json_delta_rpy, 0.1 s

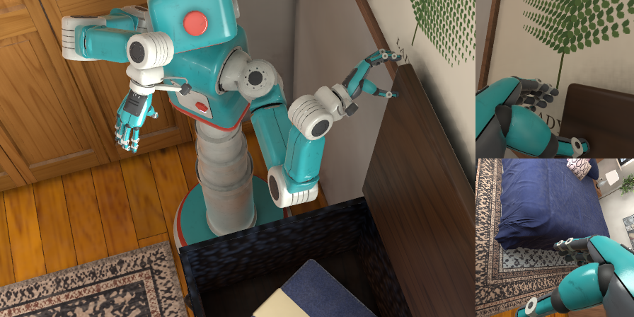R 295 55 1216, 0 0 -100, 100 0 0, 63, tips 10 -8 81, 14 69 82, 3 70 83, -8 70 80, -19 69 68. L 27 411 1286, -50 85 -18, 80 37 -47, 51, tips 10 0 82, 14 -61 83, 3 -61 83, -8 -62 80, -18 -62 71. Camera 753 570 2335, -39 -27 -88, -49 87 -5

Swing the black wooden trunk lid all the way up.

{"left": {"position": {"x": -1.2, "y": 1.2, "z": 0.1}}}
